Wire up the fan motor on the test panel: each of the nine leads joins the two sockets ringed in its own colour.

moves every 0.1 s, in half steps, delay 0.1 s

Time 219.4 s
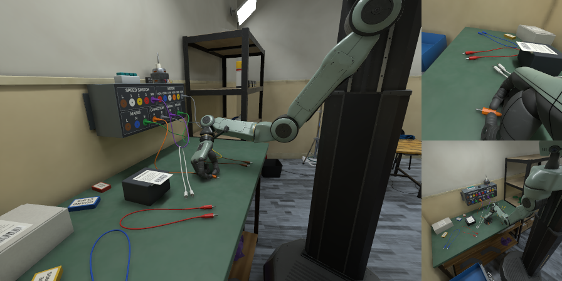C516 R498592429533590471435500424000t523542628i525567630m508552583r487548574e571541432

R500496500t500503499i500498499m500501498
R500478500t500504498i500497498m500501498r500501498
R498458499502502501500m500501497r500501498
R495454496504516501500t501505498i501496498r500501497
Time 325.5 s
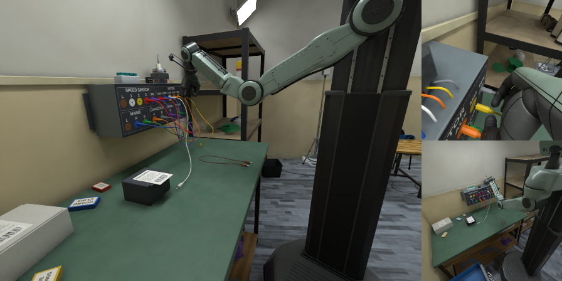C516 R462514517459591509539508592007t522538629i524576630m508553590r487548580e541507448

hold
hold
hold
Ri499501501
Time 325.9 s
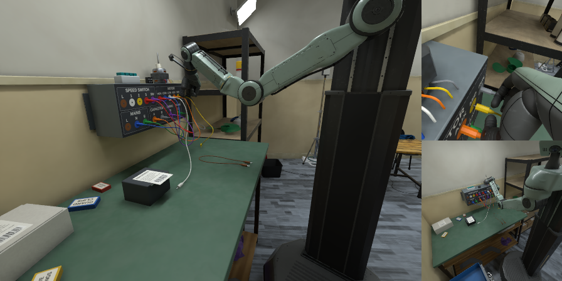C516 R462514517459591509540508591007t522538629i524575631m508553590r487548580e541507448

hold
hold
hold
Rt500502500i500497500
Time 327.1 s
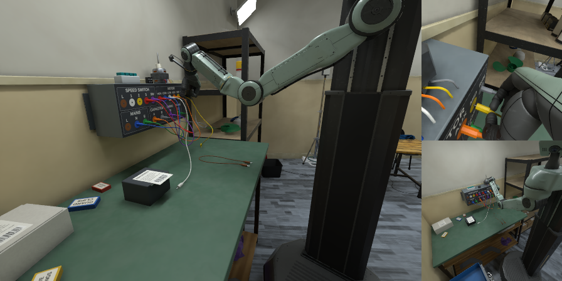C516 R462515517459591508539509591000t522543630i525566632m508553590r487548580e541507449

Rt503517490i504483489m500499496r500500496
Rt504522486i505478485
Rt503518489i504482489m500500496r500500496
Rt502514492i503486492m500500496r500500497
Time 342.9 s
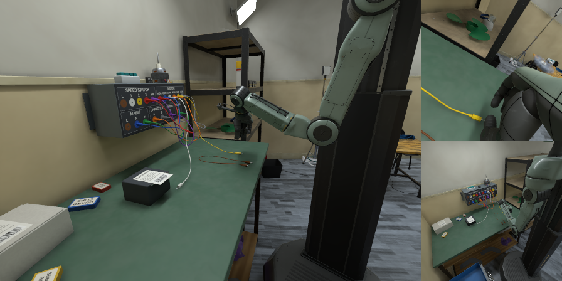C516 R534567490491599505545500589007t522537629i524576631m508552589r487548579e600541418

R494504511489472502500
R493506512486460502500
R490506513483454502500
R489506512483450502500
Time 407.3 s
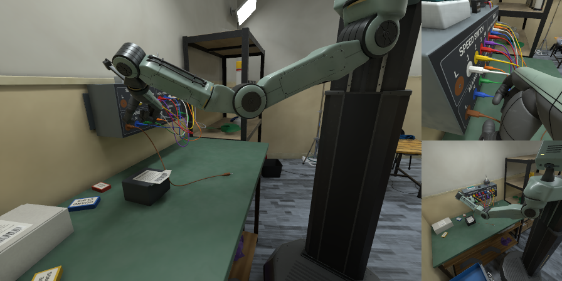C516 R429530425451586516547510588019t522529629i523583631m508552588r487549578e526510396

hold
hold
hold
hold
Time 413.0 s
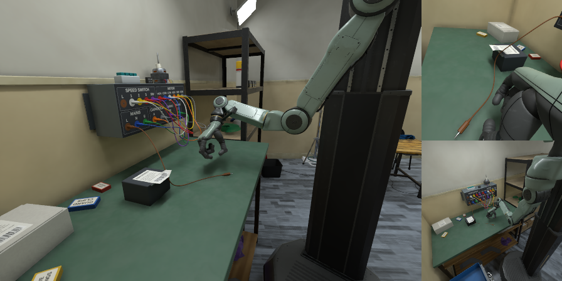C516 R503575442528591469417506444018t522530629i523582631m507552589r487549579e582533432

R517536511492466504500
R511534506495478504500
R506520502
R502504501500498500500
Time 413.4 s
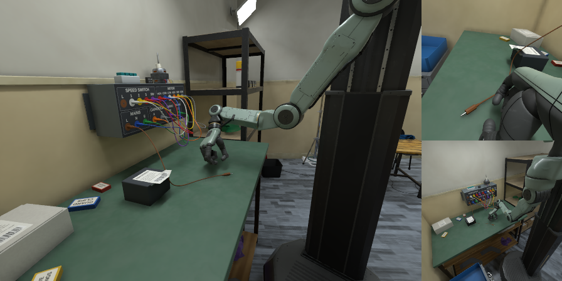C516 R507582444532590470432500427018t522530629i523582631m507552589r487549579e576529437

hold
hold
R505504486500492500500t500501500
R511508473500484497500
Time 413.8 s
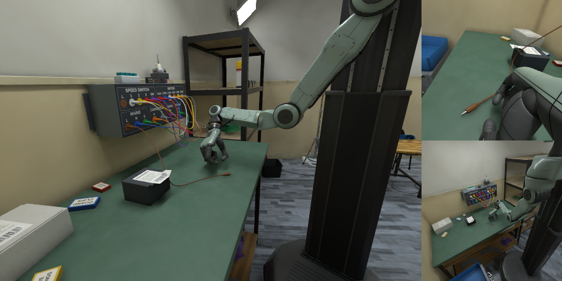C516 R507582444533590470433500426018t522530629i523582631m507552589r487549579e576529437

R515510464498478496500
R517510461496476495500
R519514462496478495500
R516518469497482498500
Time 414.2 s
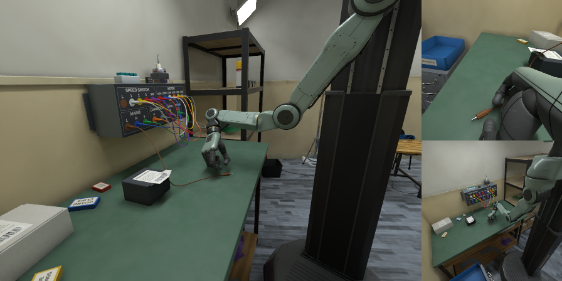C516 R511584436540588475446500416017t522531629i523582631m507552589r487549579e574529435

R512526481498490499500
R508530493
R504524498
R500516500
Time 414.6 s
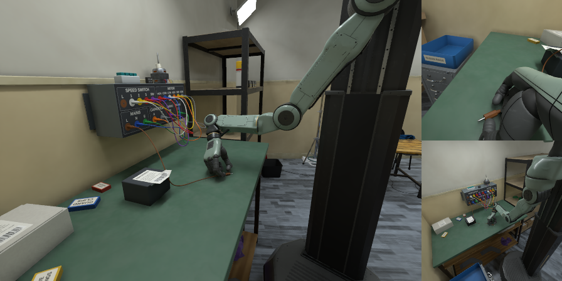C516 R513590432542587477452500412017t522531629i523582631m507552589r487549579e573529433

R500508500
R500504500
Rt500501500i500498500
R500502500t500504500i501495500
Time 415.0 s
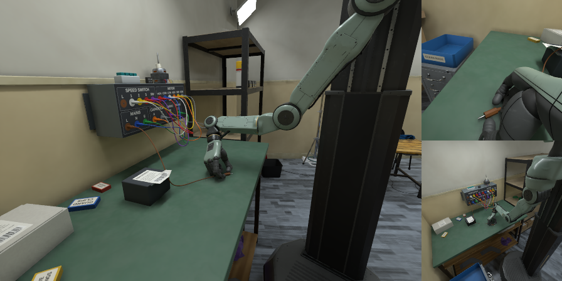C516 R513592433542588477452500412017t522531629i523582631m507552589r487549579e573529433

hold
Rt500504500i501495500
Ri500495500
Rt499502500i500495500
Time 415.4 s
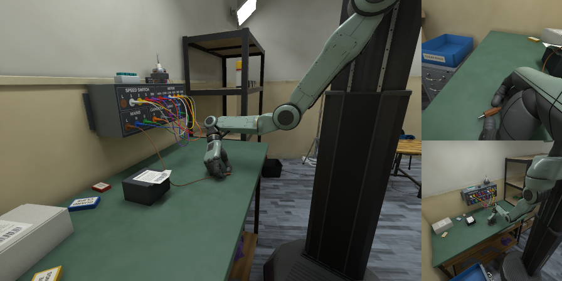C516 R513592433542588477452500413011t523534629i524577631m507552589r487549579e573529433

Rt499502500i500495500
Rt499503500i500495500
Rt500504500i501495500
Rt499500499i500499499
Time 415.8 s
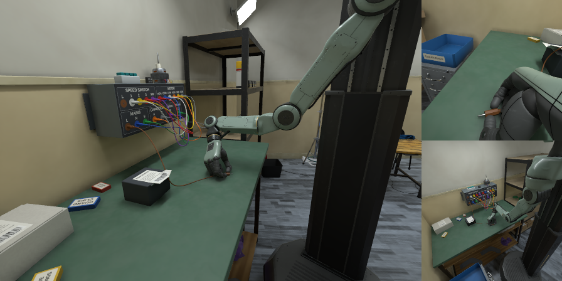C516 R513592433542588477452500413006t523537629i524571631m507552589r487549579e573529433

Rt500503499i501497498m500500499r500500499
Rt500505498i501495497m501500496r500500496
Rt500506498i501494497
Rt500503499i500496499m500500496r500500496
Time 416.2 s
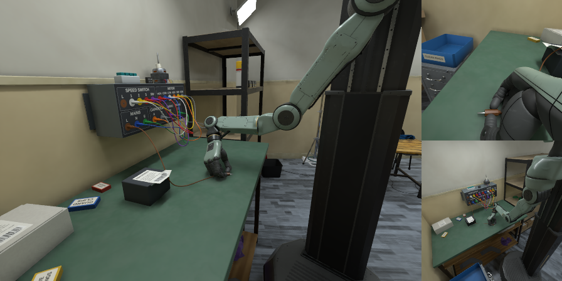C516 R513592433542588477452500413002t523539628i525568629m508552587r487549577e573529433

Rt500501500i500499501m500500496r500500497
Rm500500496r500500497
Rt500502500i500498500r500501497
R500498500t500503499i500497499m500501498
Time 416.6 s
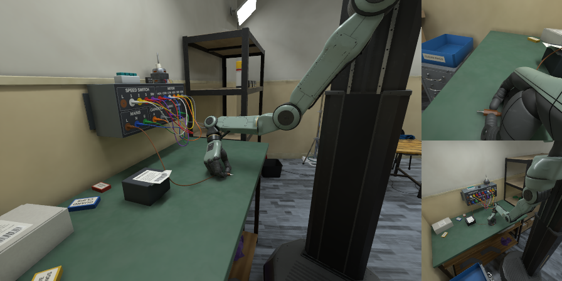C516 R513592432542588477452500413001t523540628i525567630m508552582r487549573e573529433

R500480503500508500500t500504499i500496499m500501497r500501498
R498458506500520500500t500505498i501495498r500501497
R497442510500532500500m500500497
R495434514501542498500t500506498i501495498m500501497r500501498
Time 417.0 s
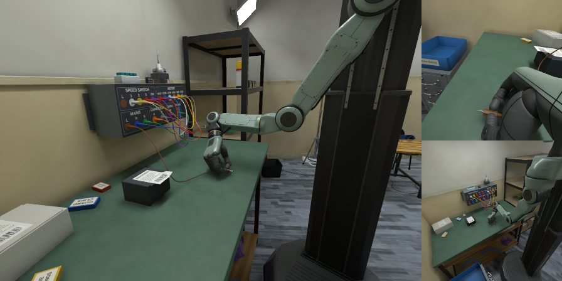C516 R512585433539588473443500418000t522541628i525566630m508553579r487550570e576530433

R492428514501550498500t501507497i501494497r500501498
R490424510501552498500t501508497i501493496
R485424503501554498500t501508496i502492495
R478426499502554497500t501509496i502491495
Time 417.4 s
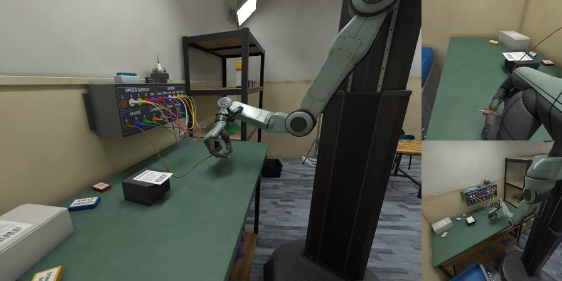C516 R510569435527588462417502445000t523541628i525566631m508554576r487551568e585535430

R470428493505554496500t501510496i502490495
R461430488507554498500
R458430483506554499500i502489494
R457428480505554504500
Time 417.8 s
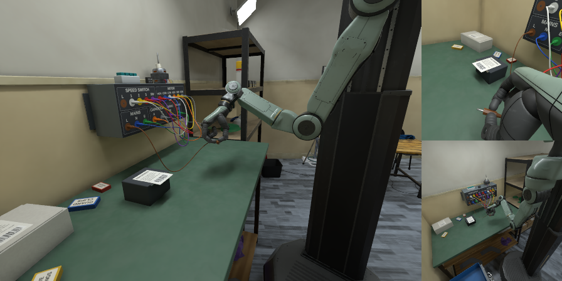C516 R502554433512590457402505483000t523542629i525566631m508554576r487551567e590537426

R459422479503554510500
R459420479502552511500
R456420479499552512500
R455420480498552513500
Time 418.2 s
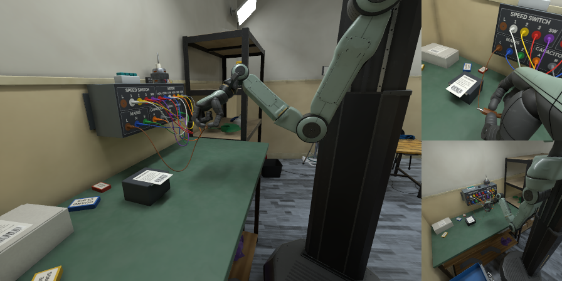C516 R492536429489591459403499524000t523541629i527566631m508554576r487551567e591538421

R456424482500552513500
R456428482500554513500
R456430482499554512500
R458432483500552513500
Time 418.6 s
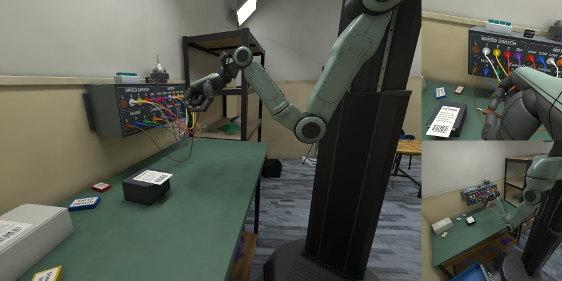C516 R481519425465588468421491561000t523541629i527566631m508554576r487551567e585537416

R462434481500552513500
R469436479500552513500
R470434477500554513500
R471436478499552514500
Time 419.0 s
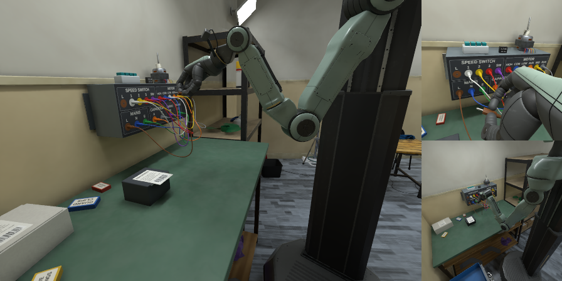C516 R472504422447583485452485587000t523541629i527566631m508554576r487551567e574533408

R473438477498552516500
R473440477498552516500
R471438475499552514500
R471438475498550513500
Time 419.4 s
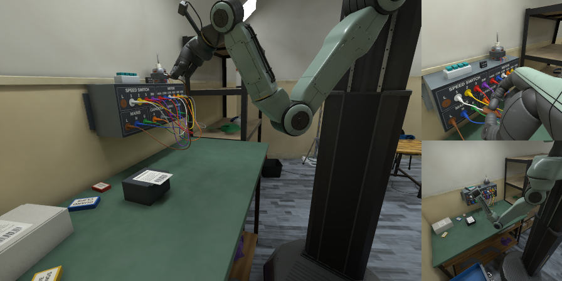C516 R465490418435576507492483598000t523541629i527566631m508554576r487551567e561524396

R474440478499548514500
R476444482502542511500
R481454485501532508500
R487466490502522507500
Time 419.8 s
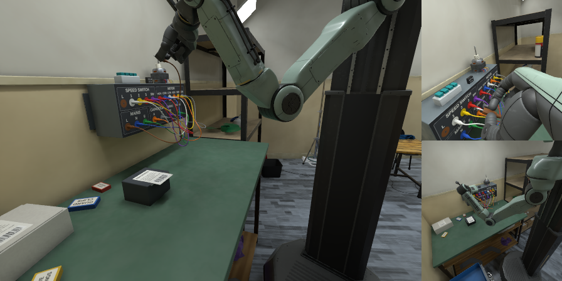C516 R460477414435569530527485595000t523541629i527566631m508554576r487551567e547511385

R494482495502512504500
hold
hold
hold
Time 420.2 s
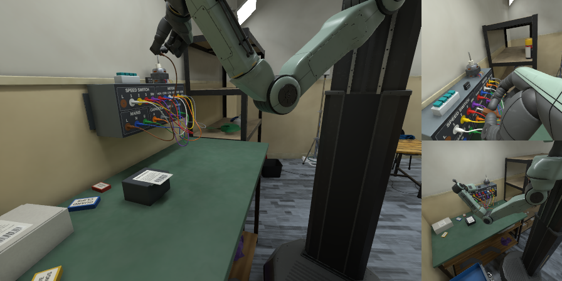C516 R459473413436568536535485592000t523541629i527566631m508554576r487551567e543505382

hold
hold
R499502502
Rt501511495
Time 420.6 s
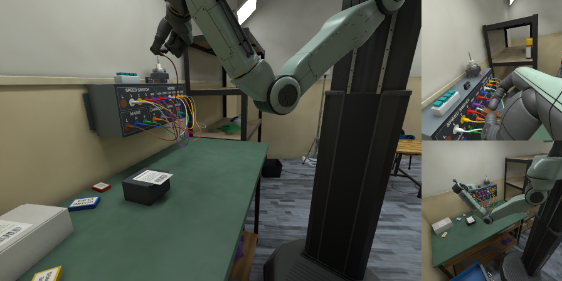C516 R459474413435568535535485593000t523541629i527566631m508554576r487551567e543506382

hold
hold
R501504498
R501514498e500512500
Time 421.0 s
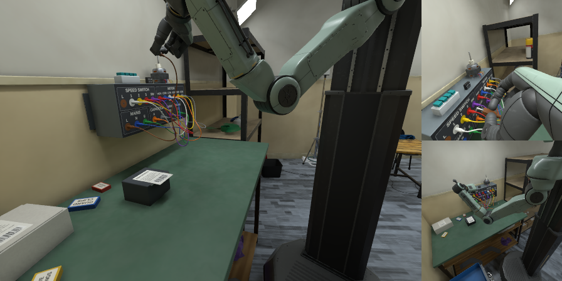C516 R458474413435568535535485593000t523542629i527566631m508554576r487551567e543506383

R500526500e498526499
R500540500e500538500
R500550500e503544502
R500546500e502542501
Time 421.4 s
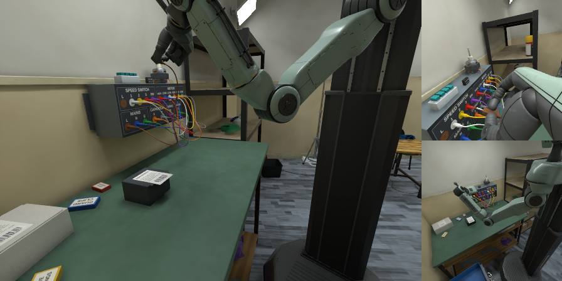C516 R458481413436568535535485593000t523542629i527566631m508554576r487551567e544511383

R500540500t502509496i500491495e500540500
R500538500t502507496i500492495e498538499
R500538500t502506497i500494496m500500499r500501500e498538499
R500538500t501505498i500495497e498538499
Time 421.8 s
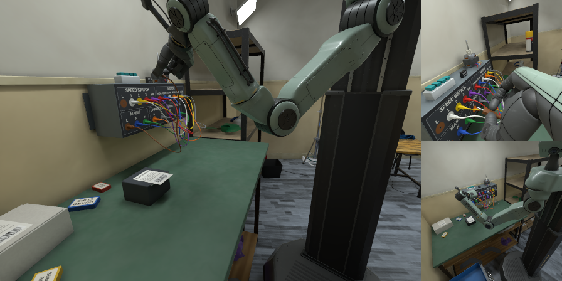C516 R458491413435568535535485593000t524541629i525566631m508554576r487551567e544521383

R500538500e498538499
R500538500e498538499
R500534500e496536499
R500524500e494528498
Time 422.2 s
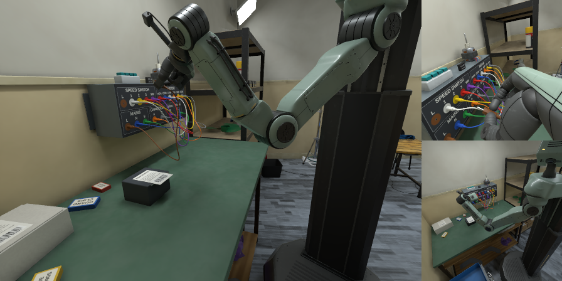C516 R458499413435568535535485593000t524541629i525566631m508554575r487552567e544530383

hold
hold
hold
hold
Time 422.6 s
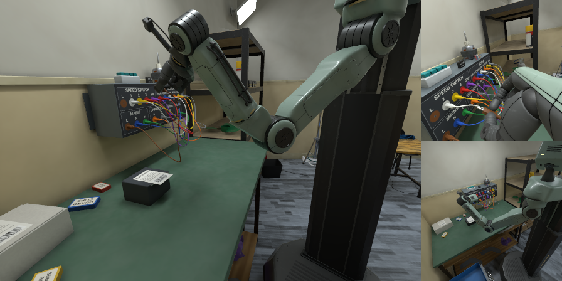C516 R458501413435568535535485593000t524541629i525566631m508554575r487552567e543533382

hold
hold
hold
hold
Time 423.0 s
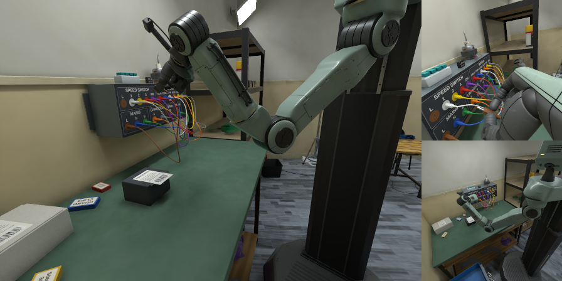C516 R458501413435568535535485593000t524541629i525566631m508554575r487552567e543533383

R484506505497502498500
R463514512496504495500
R443522522493506492500
R432526526490508493500t500506497i501494496
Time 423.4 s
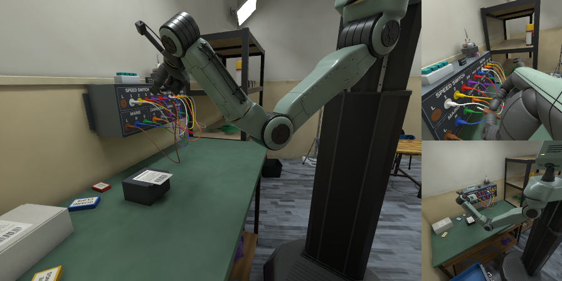C516 R453504415438570536536485592000t524541629i525566631m508554575r487552567e541531384

R430526530488510493500t500507497i502493496
R429524527486508492500t500508496i502492495
R433524525487508490500t500509496i502491495
R442526524489508492500t500510495i501490494
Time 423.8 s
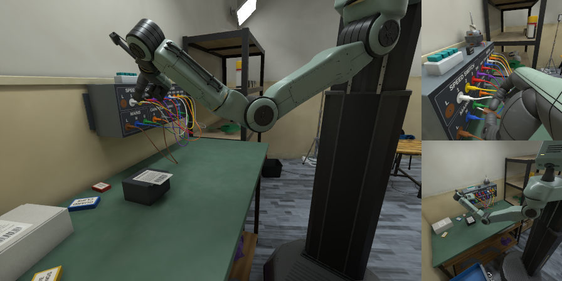C516 R438510421446577533542491590000t523541629i525566631m508554575r487552567e531519388

R451522521492506494500
R461516518497504498500
R473508512498502499500
hold
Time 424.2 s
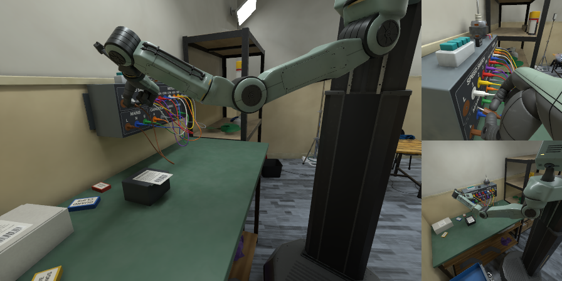C516 R428515426451581533547493588000t523541629i525566631m508554575r487552567e524505391

Rt500509496i502491495
R501500498t500506497i501494496
Rt500504498i501495497
hold
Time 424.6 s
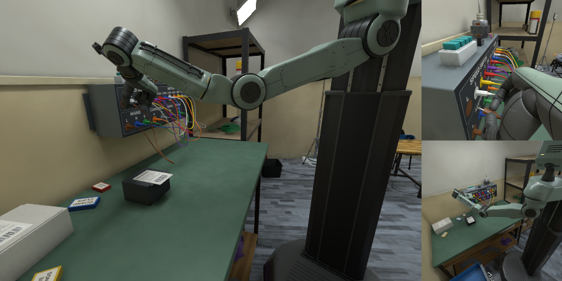C516 R427515426451581532547493588000t523541629i525566631m508554575r487552567e523503392

hold
hold
hold
hold
